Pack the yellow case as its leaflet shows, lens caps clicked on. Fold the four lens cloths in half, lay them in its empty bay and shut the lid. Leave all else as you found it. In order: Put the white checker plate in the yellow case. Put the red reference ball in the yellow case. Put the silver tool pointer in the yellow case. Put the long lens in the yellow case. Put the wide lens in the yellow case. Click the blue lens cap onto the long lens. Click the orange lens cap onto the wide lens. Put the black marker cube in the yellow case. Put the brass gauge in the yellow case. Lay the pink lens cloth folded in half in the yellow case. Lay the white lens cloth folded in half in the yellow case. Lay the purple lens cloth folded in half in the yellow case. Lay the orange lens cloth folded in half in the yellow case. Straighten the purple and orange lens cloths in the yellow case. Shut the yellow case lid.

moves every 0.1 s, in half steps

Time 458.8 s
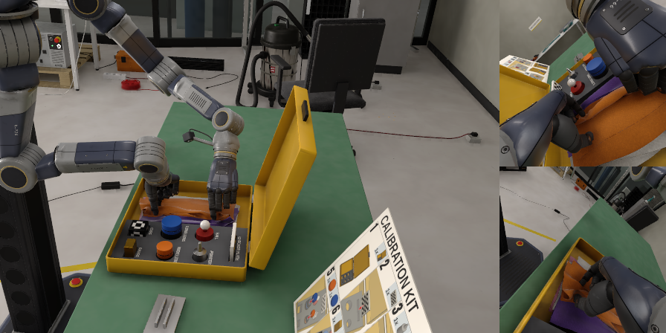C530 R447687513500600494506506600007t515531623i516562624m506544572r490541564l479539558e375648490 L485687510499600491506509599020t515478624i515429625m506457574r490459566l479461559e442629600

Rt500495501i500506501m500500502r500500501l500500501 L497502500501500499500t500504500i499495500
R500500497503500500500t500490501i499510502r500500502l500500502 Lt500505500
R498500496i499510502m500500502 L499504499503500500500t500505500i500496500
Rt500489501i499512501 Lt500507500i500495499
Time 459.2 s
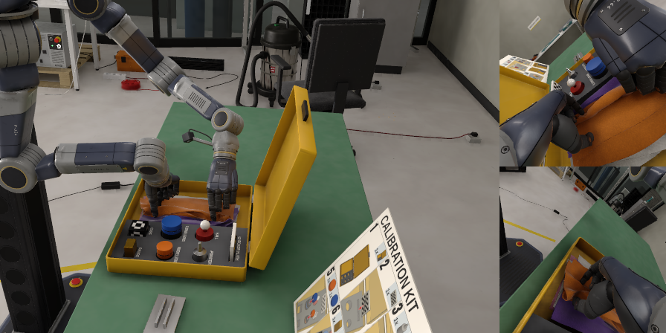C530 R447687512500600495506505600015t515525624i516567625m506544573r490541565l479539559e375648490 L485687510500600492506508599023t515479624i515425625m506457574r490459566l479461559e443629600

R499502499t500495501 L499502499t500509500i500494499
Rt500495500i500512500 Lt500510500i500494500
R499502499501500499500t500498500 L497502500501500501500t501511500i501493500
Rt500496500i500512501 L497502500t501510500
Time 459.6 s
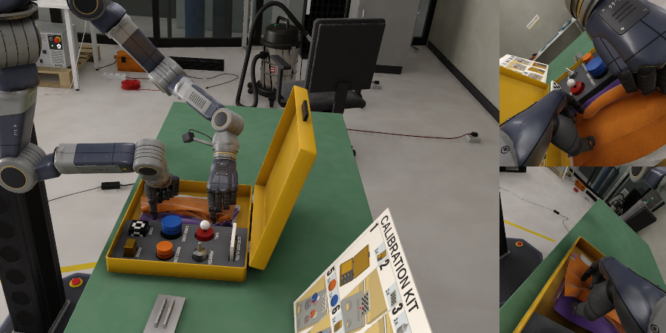C530 R447687512500600496506504600028t515517625i515577625m506544574r490541566l479539560e375648490 L485687509500600493506507600032t515485624i515420625m506457574r490459566l479461559e443628599

R499502499t500496500i500510500 L497502500501500499500t501510500i500494500
Rt500496500i500509500 L499502499501500499500t501508500i500497501
R499502499t500495500i500509500 Lt501508500
R499502499501500501500i500506500 Lt501505500i500501500
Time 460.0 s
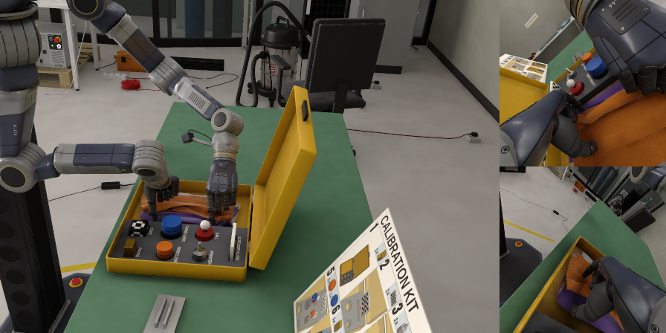C530 R447687511500600497506503600039t515512625i515588625m506544574r490541566l479539560e375648491 L485687509500600494506506600045t515495624i515414625m506457574r490459566l479461559e444628599

R499502499t500495500i500506500 L497502500501500501500t501505500i500499500
R499502499t500497500i500503499 Lt500504500
R499502499t500496500i500504499 L499502499t500504500i499497500
R499502499 Li500498500
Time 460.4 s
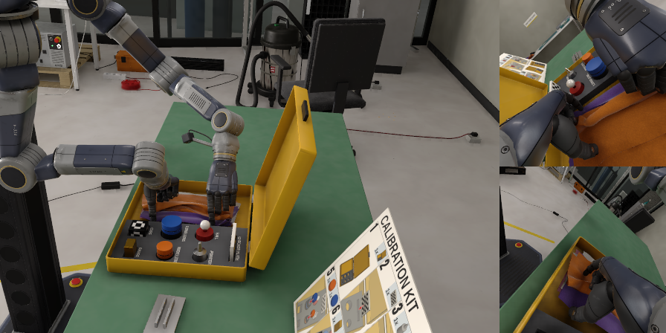C530 R447688511500600498506502600045t515508625i515592625m506544574r490541566l479539560e375648490 L485687508499600495506505600049t515499624i515413625m506457574r490459566l479461559e444628598

Ri500501500
R499500499i501499501 L499502501501500499500t501500500i500499500
Ri501498501
Ri501497501 Lt500499500
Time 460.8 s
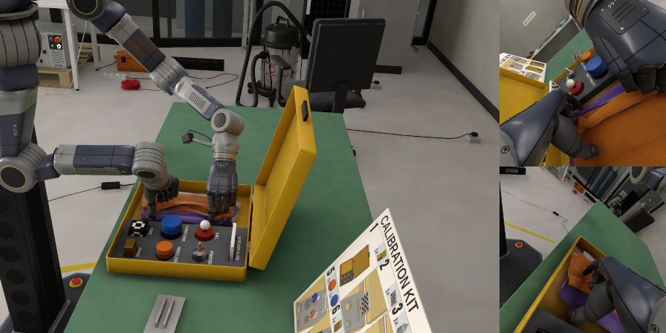C530 R447688510500600498506502600047t515506625i515593625m506544574r490541566l479539560e375648490 L485687508500600496506504600050t516499624i515411625m506457574r490459566l479461559e445628598

Ri500496500 Lt500498500
Ri500496500 Lt500498500
R499498501i500496500 L497498500t500497500
R497496500i500496501 L497494500t499497500
R499492499 L497490500t499497500
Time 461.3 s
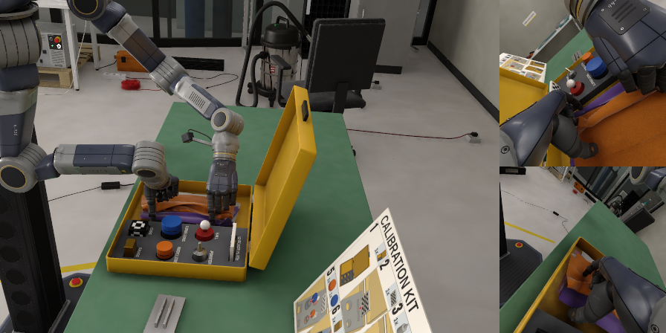C530 R447687511500600498506502600045t515506625i515589626m506544574r490541566l479539560e375648490 L485687509500600496506504600048t515496624i515411625m506457574r490459566l479461559e445628598

R499486499i500497500 L497486500e506492505
R499480501i500499500 L497482500
R499478501i500501500 L497478500
R497474500 L499472501
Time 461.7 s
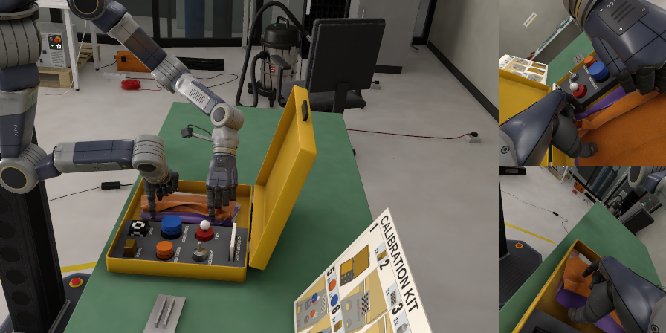C530 R447683510500600497506503600045t515506625i515587626m506544574r490541566l479539560e376648489 L485683508500600495506505600046t515495624i515411625m506457574r490459566l479461559e445626599

R497468500 L499468501
R499464501 L499464499
R499464501 L497462500
R499464499 L499462501
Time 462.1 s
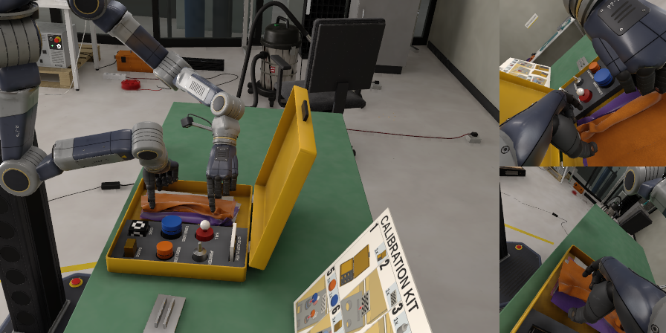C530 R447676510500600497506503600045t515506625i515588626m506544574r490541566l479539560e378648487 L485676508500600495506505600046t515495624i515411625m506457574r490459566l479461559e447625601

R497464500 L499464501
R499468501 L497466500
R497472500 L497472500
R497478500e511500480 L497478500
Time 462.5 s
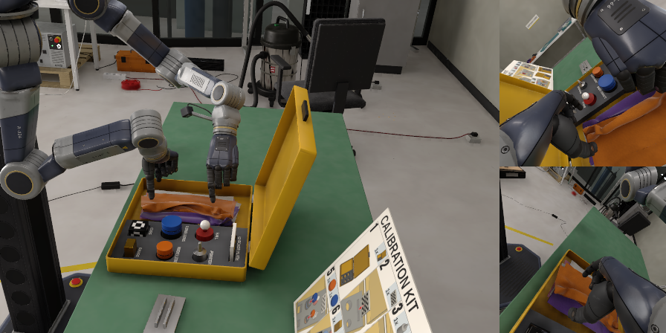C530 R447669510500600497506503600045t515506625i515588626m506544574r490541566l479539560e381648484 L485669508500600495506505600046t515495624i515411625m506457574r490459566l479461559e448623601

R499484501 L499484501
R499492499
L499496499
hold
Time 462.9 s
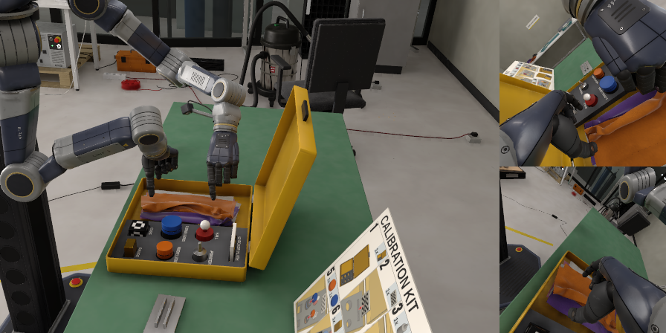C530 R447667510500600497506503600045t515506625i515588626m506544574r490541566l479539560e382648482 L485666508500600495506505600046t515495624i515411625m506457574r490459566l479461559e449622602

hold
R499498501 Le504494504
R499492501e501492499 L499492501e504488504
R499480501e500480500 L499478501e501478501
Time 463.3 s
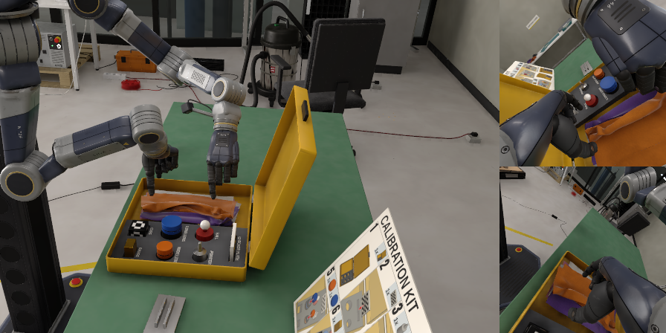C530 R447665510500600497506503600045t515506625i515588626m506544574r490541566l479539560e382647481 L485665508500600495506505600046t515495624i515411625m506457574r490459566l479461559e450621602

R496466502e499466499 L497466500e500466500
R496454502e501460496 L496454502e500460500
R497446500e507458490 L497444503e503456500
R500450500e505458491 L499452501e503456500
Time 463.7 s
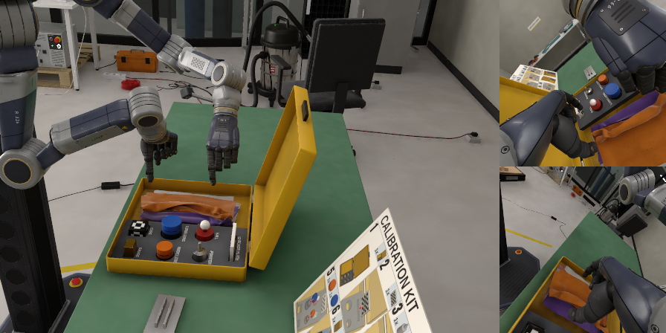C530 R447655510500600497506503600045t515506625i515588626m506544574r490541566l479539560e382639481 L485654509500600495506505600046t515495624i515411625m506457574r490459566l479461559e450613602

R500460500e501458499 L500460500e501458499
R499460501e500458497 L497458500e501458499
R497458500e500458497 L497458500e500458500
R497456500e500458497 L499458501e500458500
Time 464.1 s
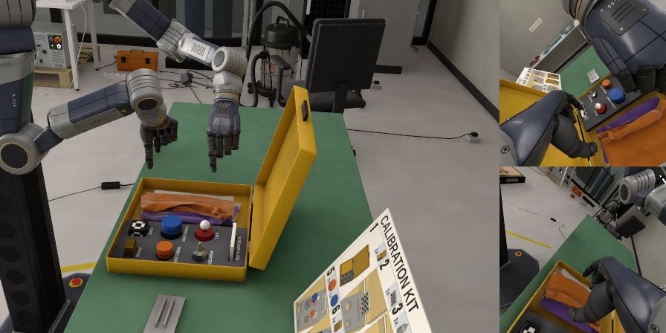C530 R447646510500600497506503600045t515506625i515588626m506544574r490541566l479539560e383630481 L485646508500600495506505600046t515495624i515411625m506457574r490459566l479461559e450603602

R497458500e501458499 L499458501e500458500
R497458500e501458499 L497456500e500458500
R499460501e500458497 L497458500e500458500
R499464501e499458501 L499464501e499460499
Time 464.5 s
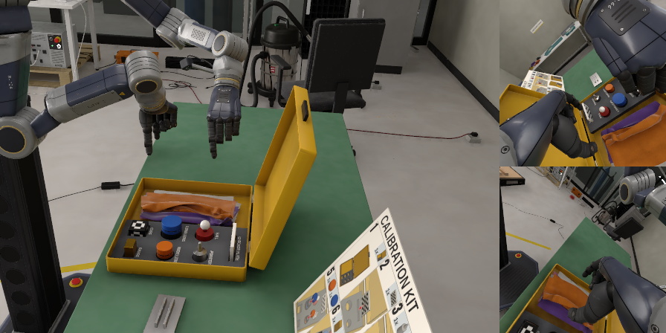C530 R447638510500600497506503600045t515506625i515588626m506544574r490541566l479539560e382620481 L485637508500600495506505600046t515495624i515411625m506457574r490459566l479461559e450594602

R497474500e495462506 L499474501e499466499
R497488500e496480504 L497486500e499482499
Re501496499 Le500496500
hold
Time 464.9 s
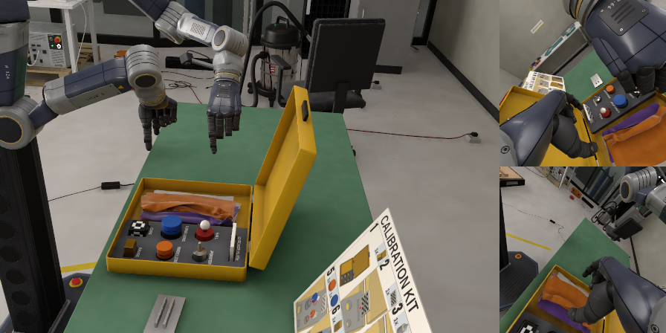C530 R447635510500600497506503600045t515506625i515588626m506544574r490541566l479539560e382615482 L485634508500600495506505600046t515495624i515411625m506457574r490459566l479461559e449589602

hold
hold
R500494500500504500500 L496498510
R507490498501510499500t500499500i500502500 L494498524
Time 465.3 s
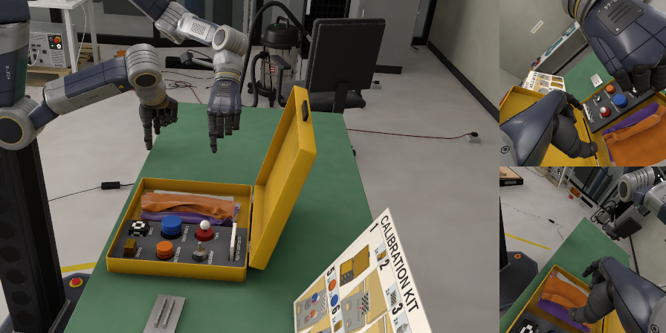C530 R448634510500600498508502600045t515506625i515588626m506544574r490541566l479539560e382615482 L485634510500600495506505600046t515495624i515411625m506457574r490459566l479461559e449589603

R515482495501516499500t500504500i500497500l500500499 L491498544
R522476494500522500500t500501500i500499500l500499500 L490496563
R529470489500528500500t500506500i500494500l500500499 L488496577
R534468488501532499500t500499500i500500499l500500501 L484498587e459514558
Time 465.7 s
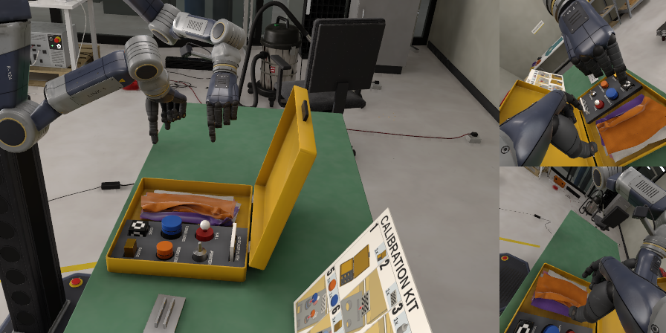C530 R454628508499600498526502597040t515509625i515584626m506544574r490541566l479539559e385615478 L483634524500600495506505600046t515495624i515411625m506457574r490459566l479461559e443593612

R536466488501532499500t500503500i500497500l500501500 L481498590e454512558
R534466488500532500500t500498500i500502500 L478498590500498500500e448516552
R534466488501534499500 L474500588501492499500e438520548
R535466486501534499500t500499500i500501500l500499500 L473502587504486498500
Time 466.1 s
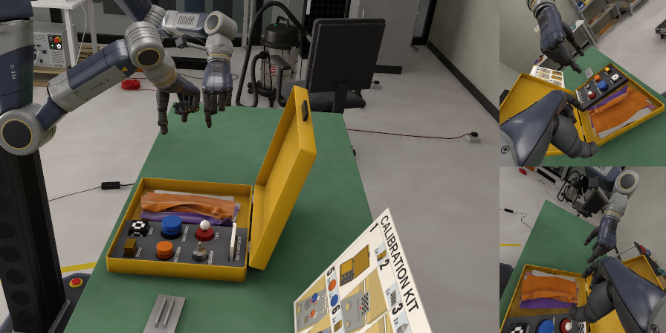C530 R462621505499600499550501587042t515508625i515586626m506544574r490541566l479540559e390614473 L479634544502600495502505600046t515495624i515411625m506457574r490459566l479461559e430597624

R535466486501534499500 L470502587506484497500
R535466486500534497500t500499500i500501500 L466504586504484496500
R535466486499532499500t500504500i500496500 L466504586504484496500
R535466486500532500500t500501500i500499500 L466504586504484496500e413512517
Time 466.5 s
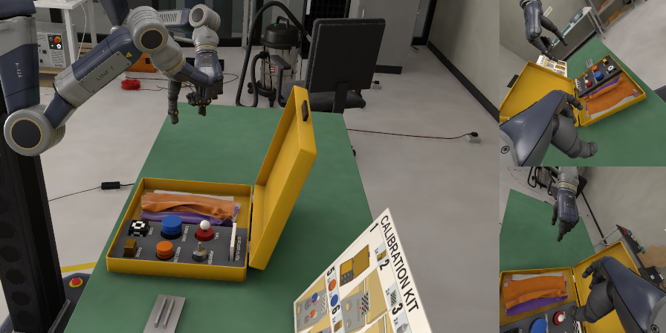C530 R470614502500600499570501571039t515510625i515584626m506544574r490541566l478539559e397612468 L472634563506600498489503599046t515495624i515411625m506457574r490459566l479461559e410603630

R536468488501532499500t500506500i500494500 L467504584504484496500e415506514
R536468488501534499500t500498500i500500499e535482478 L467504584506484497500
R536470488501534499500t500499500i500501500 L467504576504486498500
R539472488501532499500t500499500i500502500 L472504564503488497500
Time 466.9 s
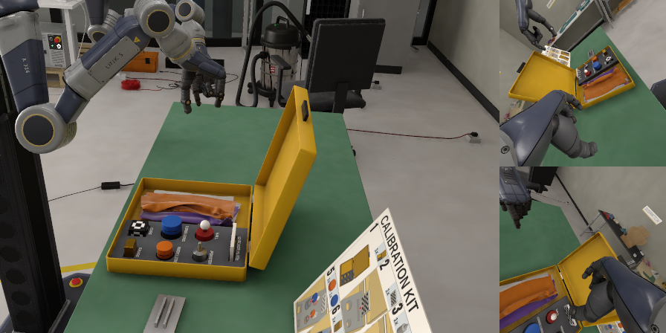C530 R479607500500600500586500551039t515510625i515583625m506544574r490541566l478539559e405608463 L466635581509600501478501598046t515495624i515411625m506457574r490459566l479461559e391604631

R542474487500532500500 L481504546501492499500
R546476489499532501500t500499500 L488502527503494500500
R562474487500532503500t500504500i500495500m500500499 L493502513
R579470486499530504500t500501500i500499500m500500501
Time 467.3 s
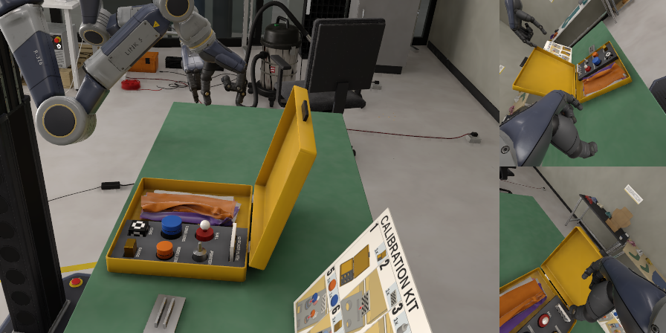C530 R492601497498600500596502529036t515511625i515581625m506544574r490541566l478539559e416603461 L464636586510599503474500597046t515495624i515411625m506457574r490459566l479461559e384603631

R586474488497526506500t500504500i500496500m500499500
R587480489500526506500t500499500i500502500m500500501
R587482489500528506500
R587484489497528506500t500499500i500502500
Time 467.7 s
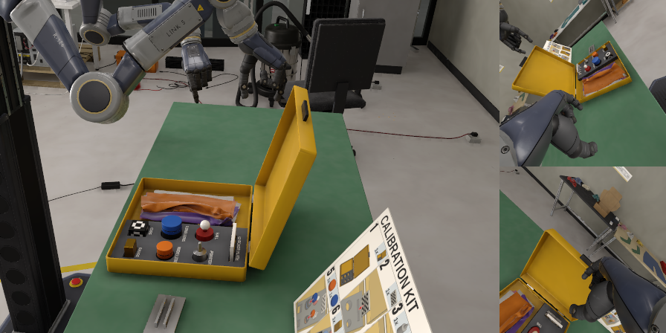C530 R509597495492600501599507511036t515512625i515582625m506544574r490541566l478539559e432591462 L464636586510599503474500597046t515495624i515411625m506457574r490459566l479461559e384603632

R586486491499528504500e560440515
R579492492499524504500
R573500492499514501500
R563508494
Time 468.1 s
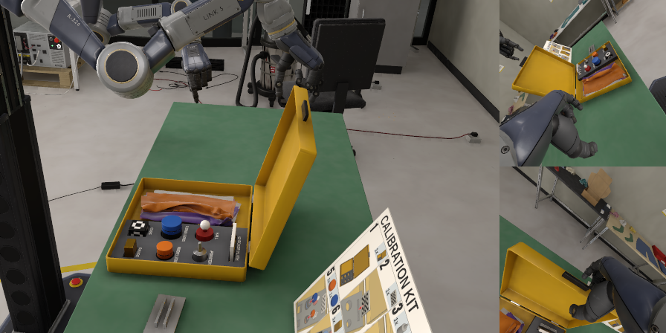C530 R528596493488599501599512494036t515512625i515582625m506544575r490541566l478539559e444578466 L464636586510599503474500597046t515495624i515411625m506457574r490459566l479461559e384603632

R544512495
R524510495
R508506497
hold
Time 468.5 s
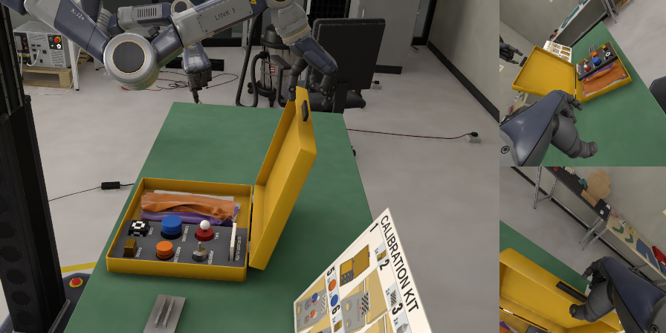C530 R535598492489599501599511494036t515512625i515582625m506544575r490541566l478539559e447575468 L464636586510599503474500597046t515495624i515411625m506457574r490459566l479461559e384603632

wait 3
R497498497
R497498497
hold
hold
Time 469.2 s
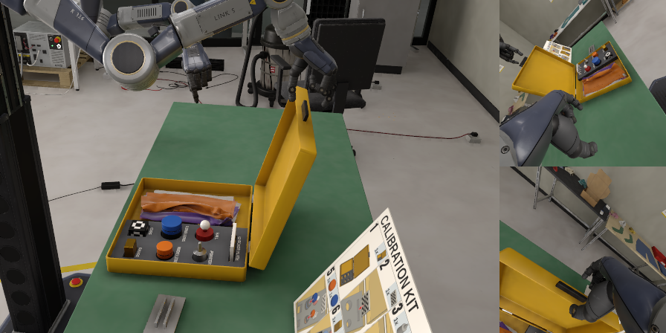C530 R535598492489599501599511494036t515512625i515582625m506544575r490541566l478539559e447575468 L464636586510599503474500597046t515495624i515411625m506457574r490459566l479461559e384603632

R496502499
R496508499
R493516499
R490524499
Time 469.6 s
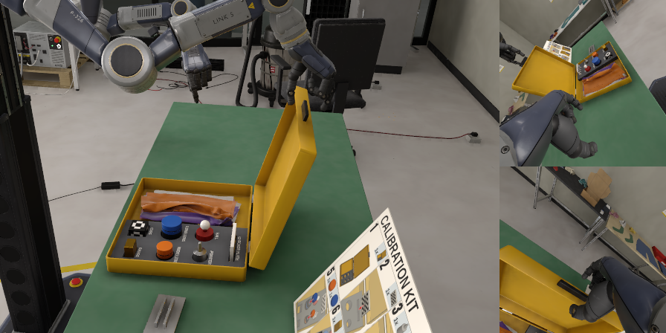C530 R535600492489599501599511494036t515512625i515582625m506544575r490541566l478539559e446576468 L464636586510599503474500597046t515495624i515411625m506457574r490459566l479461559e384603632

R489530500
R489532500
R489530500
R490524499
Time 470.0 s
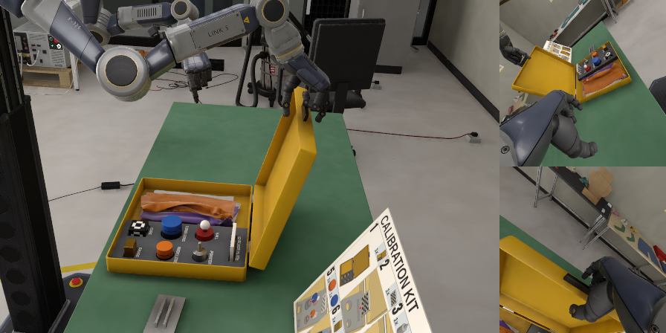C530 R533607492489599501599511494036t515512625i515582625m506544575r490541566l478539559e443581468 L464636586510599503474500597046t515495624i515411625m506457574r490459566l479461559e384603632

R493518499
R494510500
R494508500
R494508500
hold
Rt500505500i500494500m500499501
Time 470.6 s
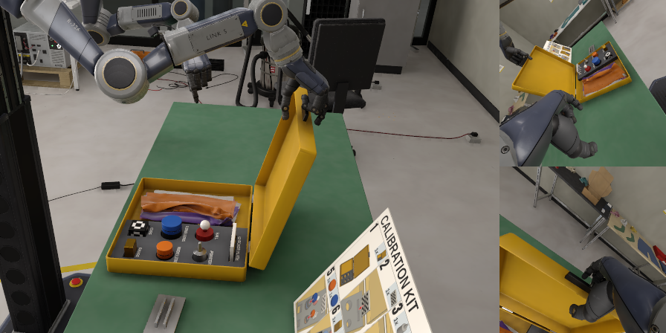C530 R532609492490599501599510494037t515512625i515582625m506544573r490541566l478539559e442582468 L464636586510599503474500597046t515495624i515411625m506457574r490459566l479461559e384603632

R494508500t501513499i501487499m500500498r500500497l501501498
Rt501520497i502480497m500500497l501501497
Rt500499500i500501500m500500503r500500501l500500501
Ri499508501m500499505l500500502
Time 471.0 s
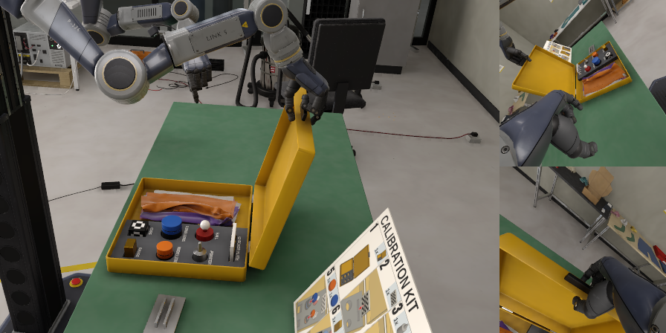C530 R532609492490599501599510494021t516522624i516572625m506544571r490540565l479539558e442582468 L464636586510599503474500597046t515495624i515411625m506457574r490459566l479461559e384603632

Rt499489501i499510501
Ri500504500m500500504
Rt500499500m499500504
Ri500499500m499500504 L499498499
Rt500502500i500497500m500500503
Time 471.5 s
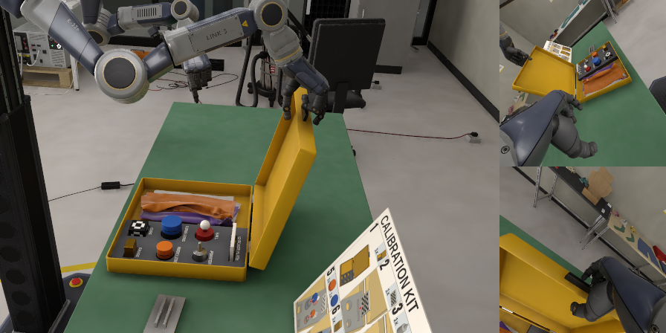C530 R533609492490600501599510494030t515516625i515578625m506543573r490541566l479539559e442582468 L464636586510599503474500597046t515495624i515411625m506457574r490459566l479461559e384603632

Rt500506500i500496500m500500501
R494510500t501512498i501490499m500500498r500500498l500500498
Rt502521495i502481496m500500497r500500497
Rt501520495i502480495m500500497l501500497
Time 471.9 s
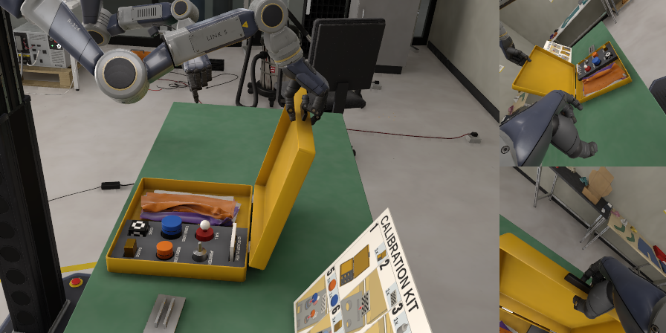C530 R533609492490599501599510494013t516528623i516569624m506544569r490541564l479539558e442582468 L464636586510599503474500597046t515495624i515411625m506457574r490459566l479461559e384603632

Rt499492502i499505501m500500503r500500502l500500502
Rt499489502i499507501r500500502l500500502
Rt499488502i499508502
Rt500496500i500503500m500500505r500500501
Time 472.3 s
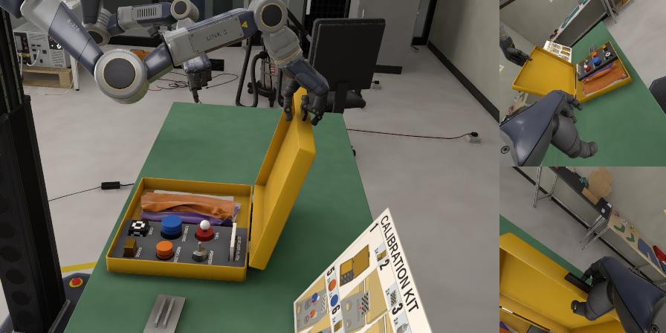C530 R532609492490600501599510494026t515519625i515575626m506544571r490541565l479539559e442582468 L464636586510599503474500597046t515495624i515411625m506457574r490459566l479461559e384603632

R494506500500500503500i500499500m500501506
R494500500500500506500t500502500m500501506
R493494499500500508500m500500506
R492492500502500510500t500501500
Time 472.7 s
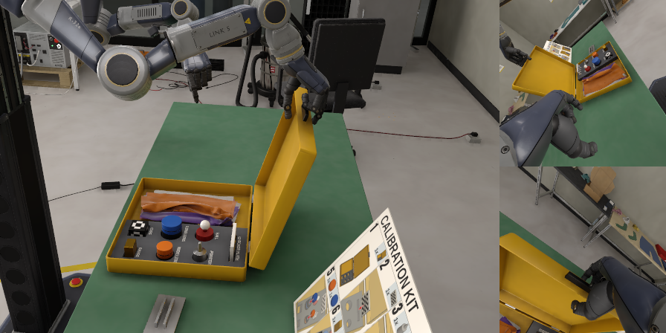C530 R532608492486599501599514494026t515519625i515576626m506544576r491540566l479539559e444581468 L464636586510599503474500597046t515495624i515411625m506457574r490459566l479461559e384603632

R489490500502500513500
R483490500i500497500m500500502
R476490499500500503500i500496499
R469490498i500496499m500500497
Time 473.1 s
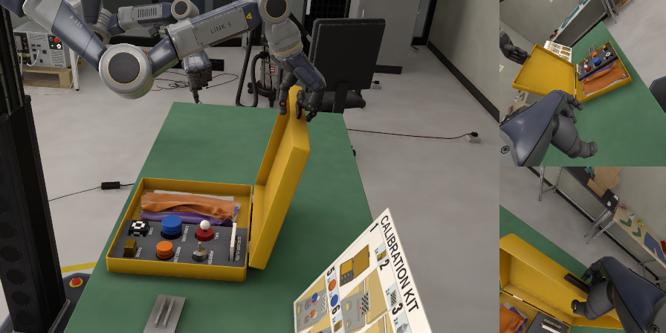C530 R528606492481598501598519494025t515519624i515575625m506543578r491540566l479539559e444580468 L464636586510599503474500597046t515495624i515411625m506457574r490459566l479461559e384603632

R465490500i500496499
R460490501m500500497e484516485
R458490501e483516484
R455492501
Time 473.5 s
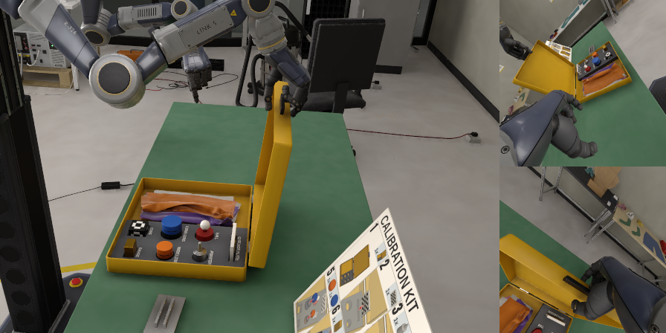C530 R520604493481598501598519494024t515520624i515573625m506543575r491540566l479539559e440584465 L464636586510599503474500597046t515495624i515411625m506457574r490459566l479461559e384603632

R455494501500500500500i500498500
R455496501500500497500
R455496501501500496500
R455496501500500494500i500499500
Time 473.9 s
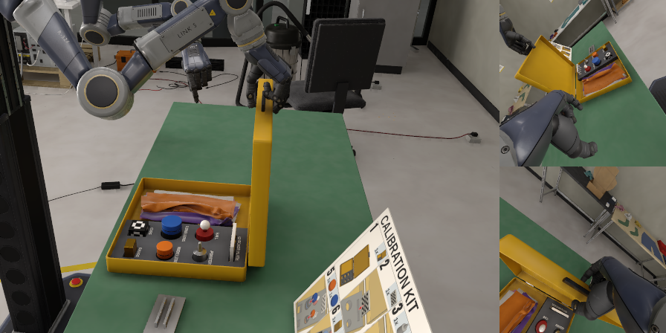C530 R510603493484599502599516494024t515520624i515573625m506543575r491540566l479539559e435589463 L464636586510599503474500597046t515495624i515411625m506457574r490459566l479461559e384603632

R455498501498500493500
R453500503498500493500
R453502503500500492500
R455502501501500493500i500500501
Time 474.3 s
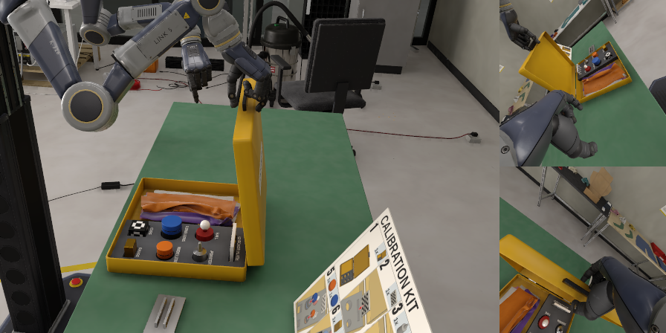C530 R501604494491600501599509494024t515520624i515573625m506543575r491540566l479539559e427596463 L464636586510599503474500597046t515495624i515411625m506457574r490459566l479461559e384603632

R455504501501500493500
R455506501500500492500
R455508501498500493500
R455508501498500493500i500500499e458524501
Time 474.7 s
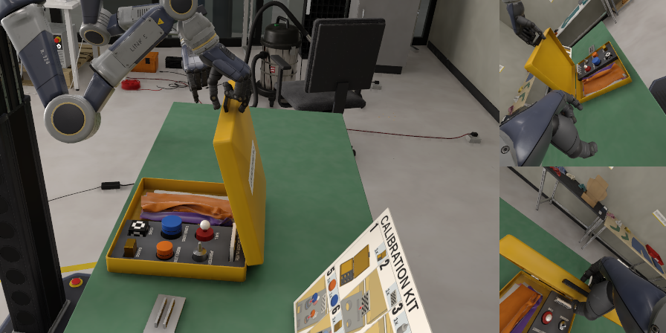C530 R491605495497600501600503494024t515520624i515573626m506543575r491540566l479539559e418603464 L464636586510599503474500597046t515495624i515411625m506457574r490459566l479461559e385603632

R455510501500500492500
R456510503498500490500
R456512503498500490500t500501500
R455514501500500489500
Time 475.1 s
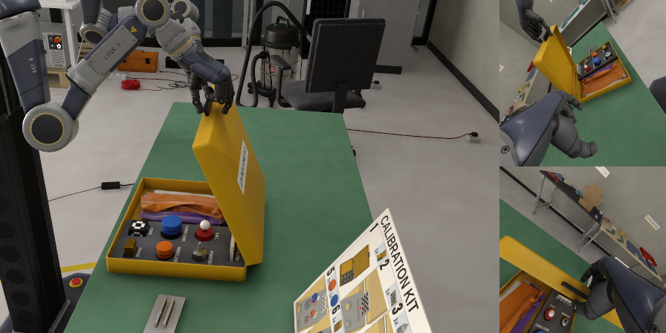C530 R482608495505600500600495493024t515520624i515574625m506543575r491540566l479539559e406609467 L464636586510599503474500597046t515495624i515411625m506457574r490459566l479461559e385603632

R458514501500500489500
R462512500498500490500
R467512500500500492500
R476510502500500494500
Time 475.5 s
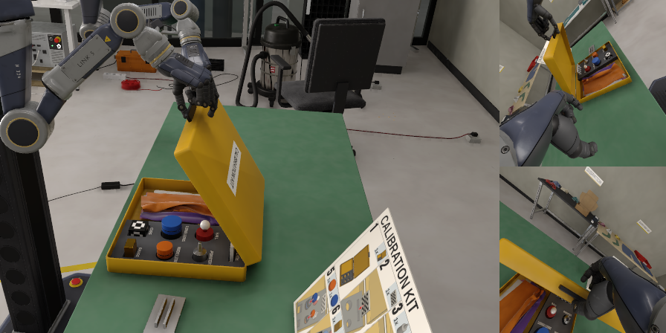C530 R475611495512599500599488493024t515520624i515574625m506543575r491540566l479539559e390614476 L464636586510599503474500597046t515495624i515411625m506457574r490459566l479461559e385603632

R486506500498500496500
R493502499
hold
Rt500501500
hold
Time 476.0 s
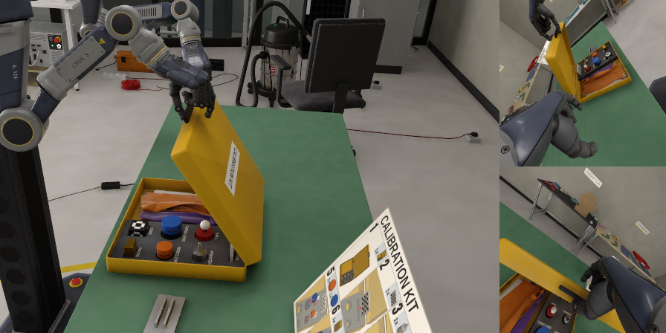C530 R474611496513599499599487493024t515520625i515574625m506543575r491540566l479539559e386615479 L464636586510599503474500597046t515495624i515411625m506457574r490459566l479461559e385603632

hold
R494500500501500499500
R490502499
R484506499500500497500t500502499
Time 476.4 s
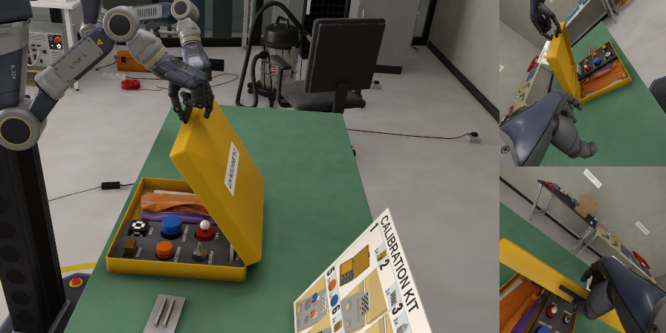C530 R473611496514599499599486494023t515520625i515574625m506543575r491540566l479539559e384615480 L464636586510599503474500597046t515495624i515411625m506457574r490459566l479461559e385603632

R480508501500500494500
R475510501500500492500t500501500
R470514502500500489500
R465518502500500489500
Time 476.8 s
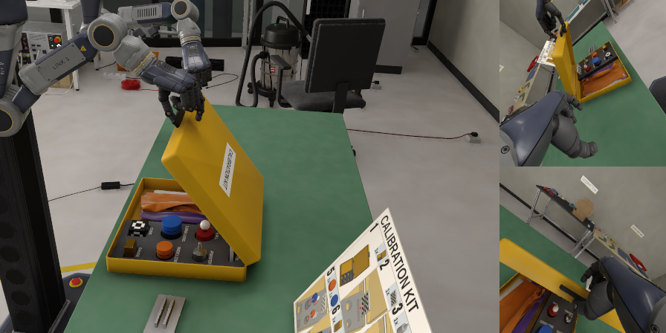C530 R468614496521598500598479494023t515520624i515574625m506543575r491540566l479539559e370614494 L464636586510599503474500597046t515495624i515411625m506457574r490459566l479461559e385603632

R463520501498500487500e406458593
R465522500498500487500
R466524501500500489500e416450545
R466524501500500489500e421452516
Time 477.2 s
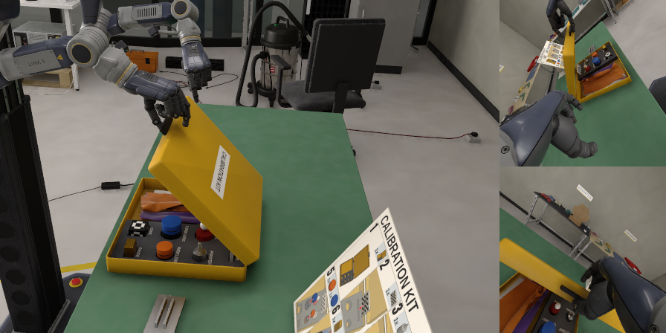C530 R461619497530596499595470494023t515520624i515574625m506543575r491540566l479539559e351604510 L464636586510599503474500597046t515495624i515411625m506457574r490459566l479461559e385603632

R465524500498500487500e425452509
R466526498498500487500
R467526500498500487500
R469526501501500487500
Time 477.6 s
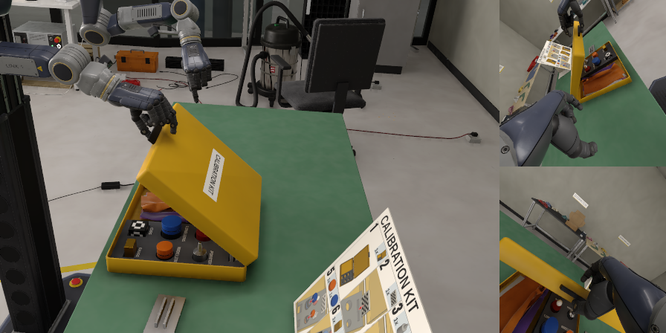C530 R455624497537593498593462495023t515520624i515574625m506543575r491540566l479539559e335594511 L464636586510599503474500597046t515495624i515411625m506457574r490459566l479461559e385603632

R472528501501500487500
R472528501498500487500
R470530499498500487500
R473532499500502489500
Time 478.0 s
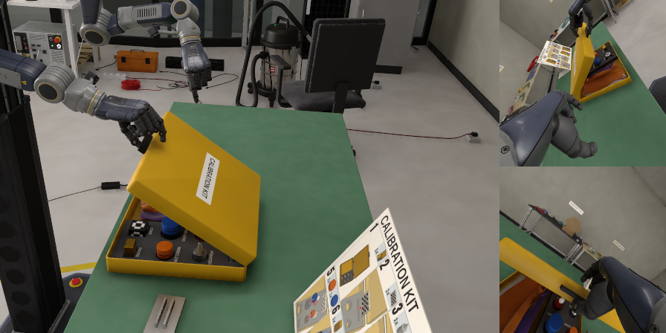C530 R448632497547588497588453495023t515520624i515574625m506543575r491540566l479539559e326586505 L464636586510599503474500597046t515495624i515411625m506457574r490459566l479461559e385603632

R473532499500502489500
R475530501500500489500
R476532502500500489500
R476532499500500489500
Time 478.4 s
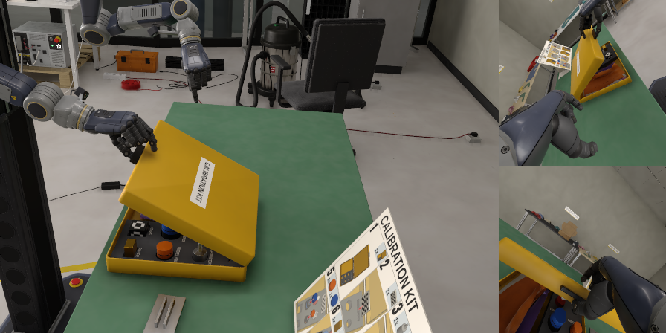C530 R443639497555584497583445494023t515520624i515574625m506543575r491540566l479539559e322582500 L464636586510599503474500597046t515495624i515411625m506457574r490459566l479461559e385603632

R476532499498500487500
R477534501498500487500
R480536501500500489500
R480534501500500489500
